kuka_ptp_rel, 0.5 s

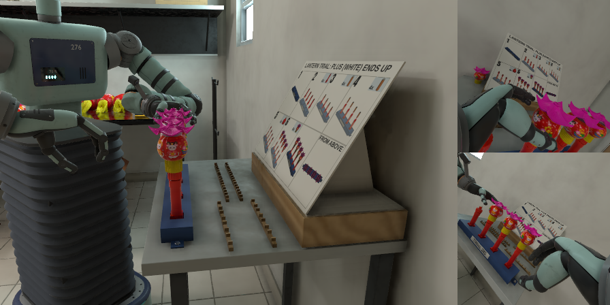R joints 92 60 -108 55 -12 69 75, 622 -248 957, -2 45 -89, 47 79 39, 30, tips 13 18 105, 18 60 105, 4 61 105. L joints 43 36 -58 126 123 102 -59, 505 54 964, 73 -62 -28, -65 -76 -2, 75, tips 13 4 105, 18 -83 106, 4 -83 106. Torso joints 229. Base. Camera 1096 -493 1107, -58 76 -28, 79 61 0

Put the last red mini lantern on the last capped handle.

R: PTP_REL {A1 -0.18, A2 -0.24, A3 0.02, A4 -0.41, A5 -0.01, A6 0.21, A7 -0.12}
R: GRIP(30.3)
L: PTP_REL {A1 -8.58, A2 11.15, A3 4.41, A4 -0.25, A5 -3.94, A6 1.04, A7 9.50}
L: GRIP(67.0)
L: SET_thumb({thumb_x 0.1, thumb_y -5.4, thumb_z 0.2})
L: SET_index({index_x 0.0, index_y 3.4, index_z 0.0})
L: SET_middle({middle_x -0.1, middle_y 3.0, middle_z -0.5})
